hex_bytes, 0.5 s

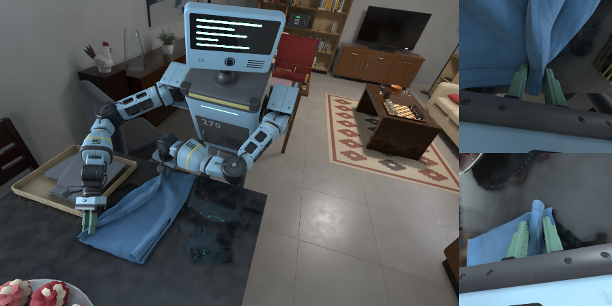R -443 799 524, 8 68 -73, -87 41 29, 24. L -242 799 862, -17 97 17, -93 -22 29, 26. Base. Camera 1610, 6 60 80, 100 -10 0

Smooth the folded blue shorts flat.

8898C9761800800800BF17FB8F57C770180681CB04800800800
